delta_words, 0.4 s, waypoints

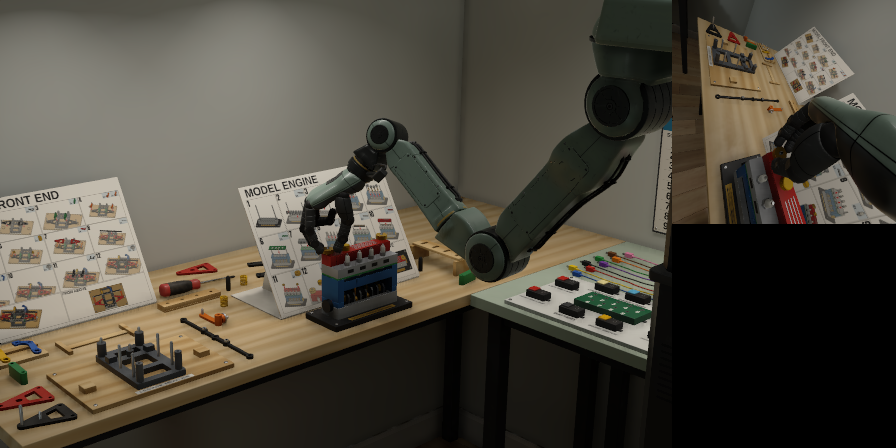R -19 658 2016, 0 100 0, -100 0 7, 18, tips 19 35 149, 31 72 150, 8 74 150, -14 48 79. Base. Camera 1648, 0 29 96, 100 0 0

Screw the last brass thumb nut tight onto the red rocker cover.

R right 1 cw 18 close 18t502518495i498493497m499493496r500500494 B500500500
